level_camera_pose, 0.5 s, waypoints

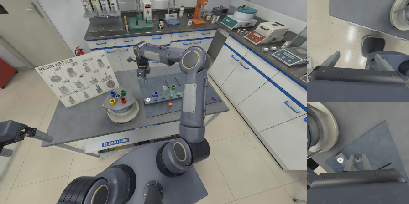R -66 515 552, 0 100 0, 26 0 97, 23. L -427 373 78, 0 100 0, 93 0 37, 110. Base. Head -22 55. Camera 659, 0 82 57, 100 0 0
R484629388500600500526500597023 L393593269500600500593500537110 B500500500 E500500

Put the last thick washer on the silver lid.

R449617375499600499540501592000
